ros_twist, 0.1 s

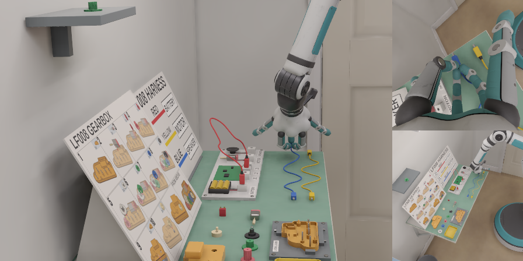R 529 -234 40, -17 -61 -78, 22 75 -63, 4, tips 0 -8 143, 99 -32 140, 8 7 145, -8 7 145, -99 -32 141. Camera 1033 1455 521, -14 -96 -24, -99 15 -4

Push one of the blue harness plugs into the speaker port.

twist: {linear: {x: 0.004, y: -0.002, z: 0.031}, angular: {x: 0.06, y: -0.07, z: -0.04}}
gripper: {position: 0.000}
thumb: {thumb_x: 0.000, thumb_y: 0.000, thumb_z: 0.000}
index: {index_x: 0.000, index_y: 0.000, index_z: 0.000}
middle: {middle_x: 0.000, middle_y: 0.000, middle_z: 0.000}
ring: {ring_x: 0.000, ring_y: 0.000, ring_z: 0.000}
little: {little_x: 0.000, little_y: 0.000, little_z: 0.000}
